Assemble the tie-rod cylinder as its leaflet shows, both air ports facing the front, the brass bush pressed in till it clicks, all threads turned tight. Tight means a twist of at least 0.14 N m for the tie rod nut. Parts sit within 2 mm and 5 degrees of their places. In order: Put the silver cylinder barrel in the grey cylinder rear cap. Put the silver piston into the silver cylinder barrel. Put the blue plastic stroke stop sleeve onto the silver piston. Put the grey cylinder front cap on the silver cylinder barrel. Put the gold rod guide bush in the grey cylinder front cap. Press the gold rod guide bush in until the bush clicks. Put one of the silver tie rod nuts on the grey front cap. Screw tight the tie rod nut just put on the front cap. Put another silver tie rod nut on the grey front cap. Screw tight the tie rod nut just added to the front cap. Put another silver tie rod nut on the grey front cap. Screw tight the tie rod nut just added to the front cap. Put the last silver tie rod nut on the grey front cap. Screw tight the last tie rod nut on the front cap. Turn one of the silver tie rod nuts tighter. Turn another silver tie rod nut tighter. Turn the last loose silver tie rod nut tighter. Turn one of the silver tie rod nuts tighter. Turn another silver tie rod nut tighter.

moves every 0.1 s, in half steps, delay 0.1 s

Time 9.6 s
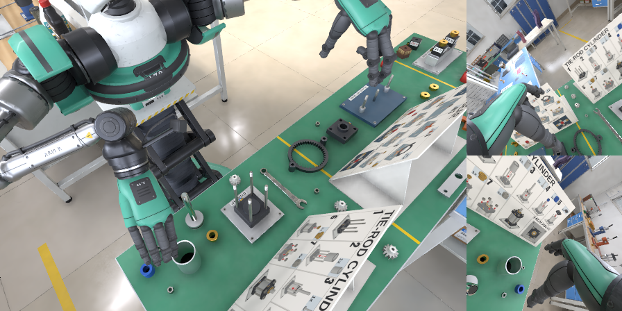C553 R457632303482598489553500415096t515488623i521606624m504606625r487607622l472604602e369600312 L552590364500600500435499576096t515512623i524395624m506394625r489460573l478462573e546586454

Lr501501488l500500479
Lr500500495l501500496
Ll501500497
Ri501500500r500493501l500499501
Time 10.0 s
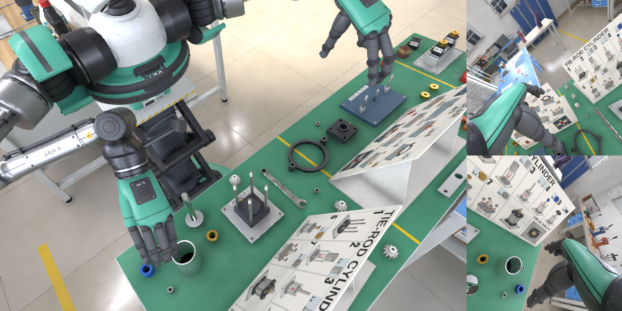C553 R457632303482598489553500415096t515488623i521606624m504606625r487607622l472604602e369600312 L552590364500600500435499576096t515512623i524395624m506394625r490460566l479461561e546586454

Ri502500500m501500500r500467498l502482507
Rm502500500r502438474l505451500
Ri502500500r502444453l507437475
Rr503467451l505454452
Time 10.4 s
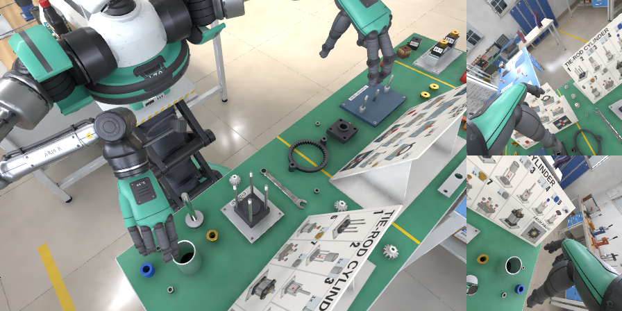C553 R457632303482598489553500415096t515488623i523606624m506606625r488547599l476556603e369600312 L552590364500600500435499576096t515512623i524395624m506394625r490460566l479461560e546586454

Rr502492471l503482460
hold
Rl500502495
R500508500t500505501i500492501m500495500r500501496l501501496 L500506507t500495501i500508501m500505500
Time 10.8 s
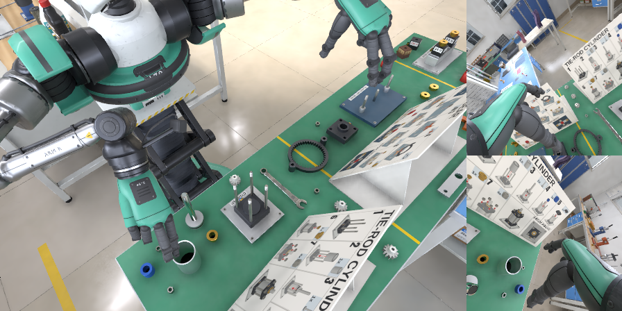C553 R457632303482598489553500415096t515488623i524605624m506606625r490539570l478539563e369600312 L552590364500600500435499576096t515512623i524395624m506394625r490460566l479461560e546586454

R498528501t500510501m500489500 L500524520500502500500t500490501i500514501m500511500
R498552501t500508501i500493501m500489500 L500542537t500489501i500514501m500512500
R500574503t500506500i500496500m500495500 L499554550500504500500t500487500i500511500m500512500
R501580502t500505501m500499500r500500499 L500562554500504500500t500488500i500511500m500512500
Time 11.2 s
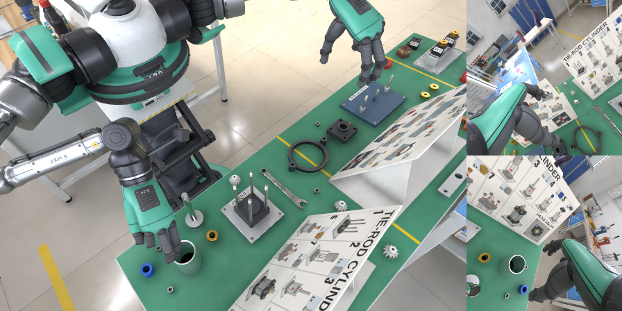C553 R457642303482598489553500415084t515497624i524597626m506596625r490540567l479539560e368603313 L552598371500600500437500577077t515500624i524410626m506406625r490460566l479461560e545591464

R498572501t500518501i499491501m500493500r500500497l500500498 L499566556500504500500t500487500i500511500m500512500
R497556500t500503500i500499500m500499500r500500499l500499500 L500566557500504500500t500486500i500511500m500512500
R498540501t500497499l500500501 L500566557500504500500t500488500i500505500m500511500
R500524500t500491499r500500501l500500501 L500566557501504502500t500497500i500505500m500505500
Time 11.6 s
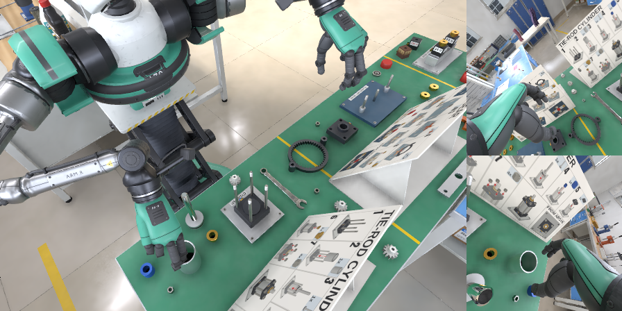C553 R457655303482598489553500415074t515504625i523593626m506594625r490540565l479539559e367608313 L552613383501600500439500579047t515484624i524423626m506421625r490460566l479461560e541595482

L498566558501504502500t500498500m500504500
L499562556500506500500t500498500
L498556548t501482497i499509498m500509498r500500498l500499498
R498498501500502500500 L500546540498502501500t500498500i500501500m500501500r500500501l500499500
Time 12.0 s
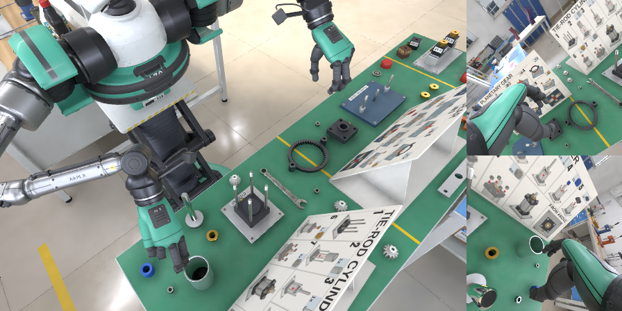C553 R457656303482598489553500415080t515499624i524594626m506595625r490540566l479539559e367608313 L552626395500600500442500581038t515479624i524427625m506426625r490460565l479461560e532595498

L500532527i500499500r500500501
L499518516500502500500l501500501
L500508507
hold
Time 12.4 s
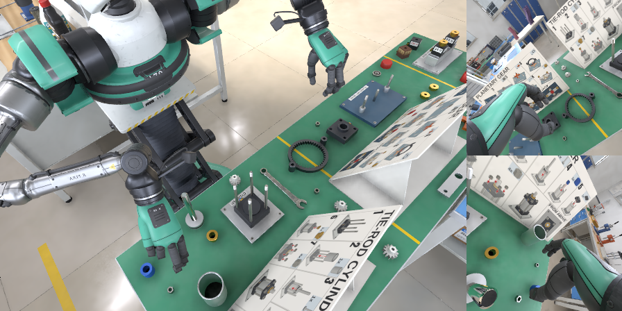C553 R457656303482598489552500414080t515499624i524594626m506595625r490540566l479539559e367608313 L552631399500600500443500582040t515480624i524426625m506426625r490460566l479461560e528594503

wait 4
R500500500
hold
hold
R513496488500494500500
R529492472500488500500
R544488455500482500500
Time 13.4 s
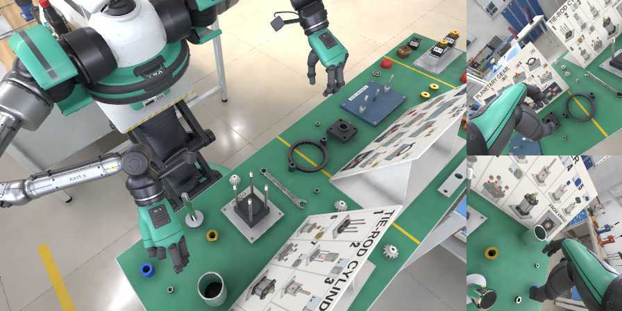C553 R459656301482598489554500416080t515499624i524594626m506595625r490540566l479539559e369608313 L552631399500600500443500582040t515480624i524426625m506426625r490460566l479461560e528594503

R554486445500478500500e529492492
R561486441499476498500e533490491
R558486440500476497500
R546496451500480497500
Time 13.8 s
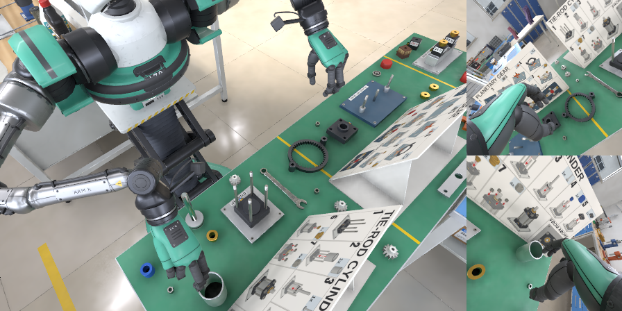C553 R471653290484598486567500426080t515499624i524594626m506595625r490540566l479539559e376607311 L552631399500600500443500582040t515480624i524426625m506426625r490460566l479461560e528594503

R532508466499486498500
R515520484
R504522495
hold
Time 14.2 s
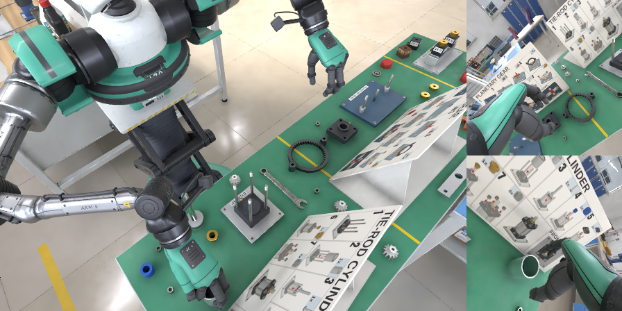C553 R477655283485598485573501432080t515499624i524594626m506595625r490540566l479539559e379609311 L552631399500600500443500582040t515480624i524426625m506426625r490460566l479461560e528594503

hold
R498500501500498500500
hold
hold
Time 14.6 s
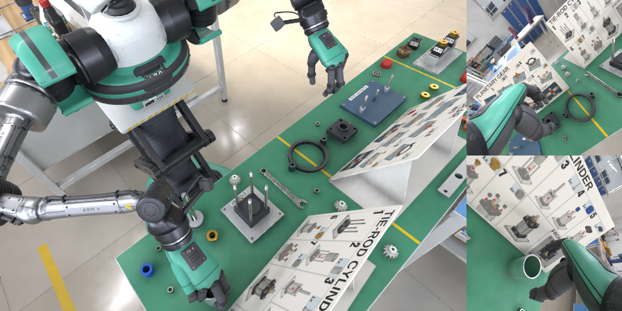C553 R476656283486598485574500432080t515499624i524594626m506595625r490540566l479539559e379609311 L552631399500600500443500582040t515480624i524426625m506426625r490460566l479461560e528594503

hold
hold
R508512504t500505500i500496500m500495500
R515524507
R514528505t500505500i500496500m500495500
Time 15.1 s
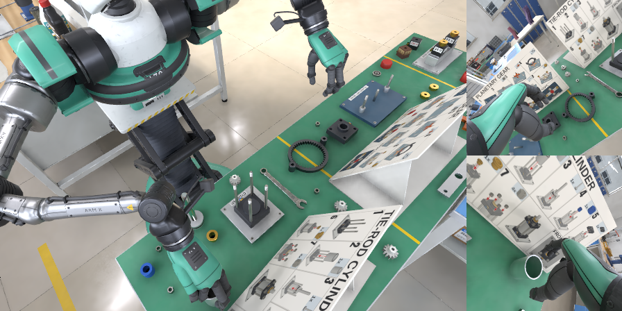C553 R478659284486598485574500432074t515503624i524591626m506591625r490540566l479539559e381610311 L552631399500600500443500582040t515480624i524426625m506426625r490460566l479461560e528594503

R506526501t500505500i500496500m501495500
R501524502t500505500i500496500m501495500
R500520503t500505500i500496500m500495500
R500510500t500505500i500496500m500495500
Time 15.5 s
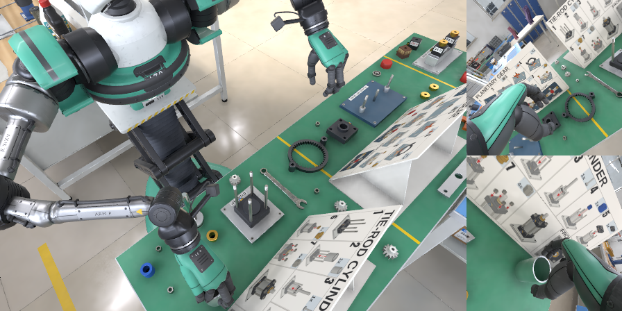C553 R479664285486598485574500432063t515508624i524587626m507586625r490540566l479539559e381612311 L552631399500600500443500582040t515480624i524426625m506426625r490460566l479461560e528594503

R500504500t500505500i500496500m500495500
R500500500t500504500i500495500m500495500
Rt500504500i500495500m500495500
Rt500504500i500495500m500501500
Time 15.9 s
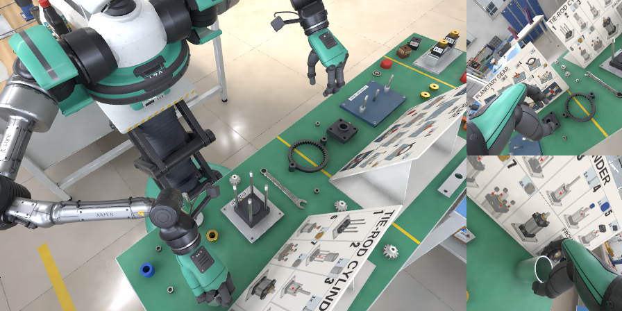C553 R479665284486598485574500432054t515512624i524581626m506581625r490540566l479539559e381612311 L552631399500600500443500582040t515480624i524426625m506426625r490460566l479461560e528594503

Rt500499500i500495500m500501500
Rt500504500i500499500m500497500
Rt500511499i500496499m500493499r500500498l500500498
Rt501519498i499493499m500490498r500500497
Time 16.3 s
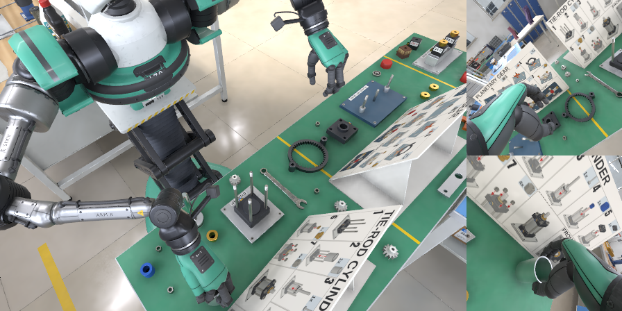C553 R479665284486598485574500432051t515513624i524580625m506579625r490540565l479539559e381612311 L552631399500600500443500582040t515480624i524426625m506426625r490460566l479461560e528594503

Ri499492499l501500497
Rt501518497i499491499m500490498r500500497
Rt501518497r500500497l501501498
Rl500500498
Rr500500497l500500498
hold
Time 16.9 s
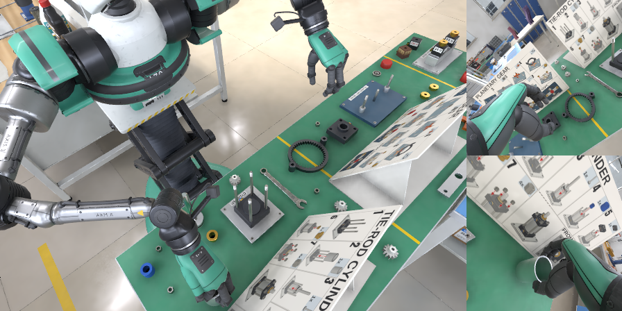C553 R479665284486598485574500432050t515514624i524580625m507579625r491540559l479540554e381612311 L552631399500600500443500582040t515480624i524426625m506426625r490460566l479461560e528594503

Rr500501497l500501498
hold
R501498502
Rr499501498l500501498
R500498500
hold
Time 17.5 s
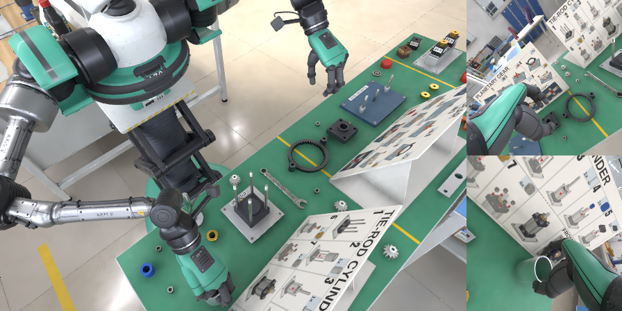C553 R479665284486598485574500432050t515514624i524580625m507579625r490541556l478541551e382612311 L552631399500600500443500582040t515480624i524426625m506426625r490460566l479461560e528594503

Rr500502499
R500486500
R500464500
R502438506e502474496
R507418517500502500500e508466494
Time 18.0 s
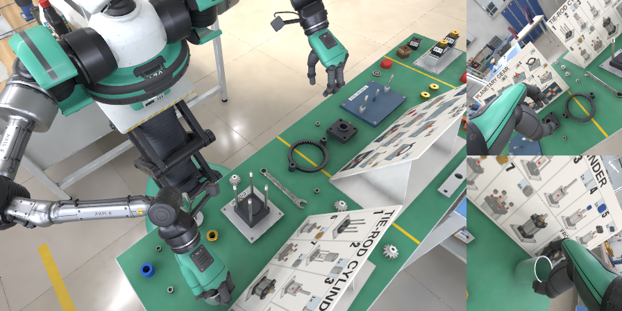C553 R479658285486598485574500432050t515514624i524580625m507579625r490543556l478541551e381610311 L552631399500600500443500582040t515480624i524426625m506426625r490460566l479461560e528594503

R516410533500504500500e522466493
R525414551500504500500
R529418560500504500500
R531422566500504500500
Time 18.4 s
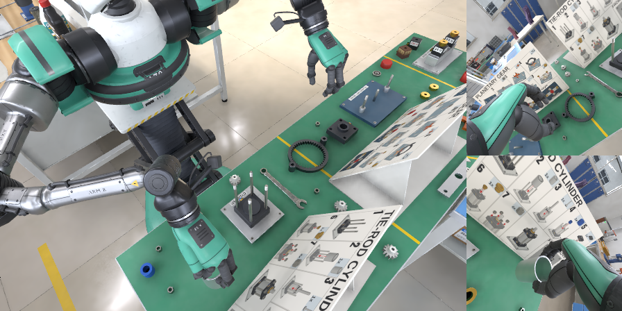C553 R484639295486598485572500430050t515514624i524580625m507579625r490543556l478541551e388603310 L552631399500600500443500582040t515480624i524426625m506426625r490460566l479461560e528594503

R533426572501506502500
R535432578500506503500
R537440582498506501500e571468510
R540446585500506500500e572468514
